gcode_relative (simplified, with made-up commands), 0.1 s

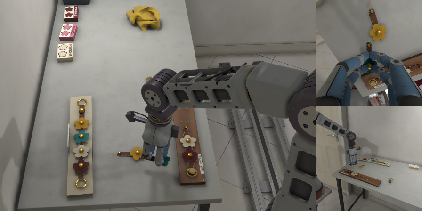R 616 -232 63, 6 -1 -100, -38 -93 -1, 0, tips 18 -6 146, 18 7 146, -18 10 147, -18 -11 147. Base. Camera 650 454 978, -4 -69 -72, -100 5 1

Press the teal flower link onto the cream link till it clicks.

G91 G1 X-13.8 Y-22.6 Z0.2 A-0.1 B0.0 C-10.0 S0.0
